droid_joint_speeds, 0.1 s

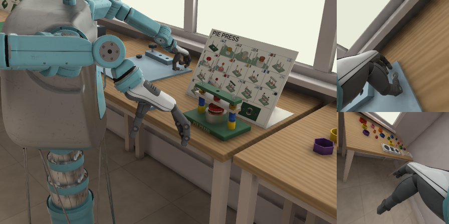R joints 73 135 -61 139 -89 52 -149, 271 -479 258, 0 0 -100, 96 -29 0, 96, tips 15 -12 123, 21 106 124, 4 106 125. L joints 88 70 -114 73 55 -31 65, 528 585 13, 3 2 -100, -85 -53 -4, 20, tips 17 -22 106, 17 -71 108, 6 -44 74. Torso joints 319. Base. Camera 165 -1267 710, 14 89 -44, 99 -15 1

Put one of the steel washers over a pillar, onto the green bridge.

[0.00, -0.01, 0.00, 0.00, 0.00, 0.00, 0.00, 0.00, 0.000, 0.000, 0.000, 0.000, 0.000, 0.000, 0.000, 0.000, 0.000, -0.08, -0.07, -0.01, -0.13, 0.03, 0.10, 0.00, 0.79, 0.000, 0.000, 0.000, 0.000, 0.000, 0.000, 0.000, 0.000, 0.000, 0.000, 0.000, 0.000, 0.00]
